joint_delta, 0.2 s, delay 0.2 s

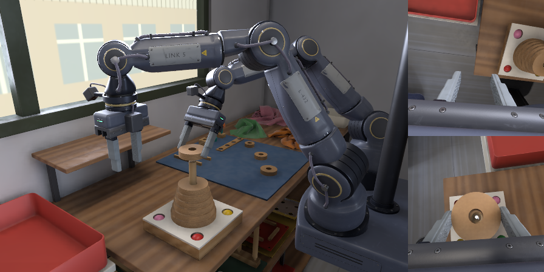R joints -36 56 22 67 -12 48 146, 434 288 260, 2 57 -82, 100 -4 0, 78. L joints -7 31 -65 62 15 88 133, 433 522 309, -1 -1 -100, 4 -100 0, 50. Torso joints 497. Base. Camera -85 923 591, 57 -75 -34, -80 -60 0

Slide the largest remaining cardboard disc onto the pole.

R509519492531499451490498 B500500500
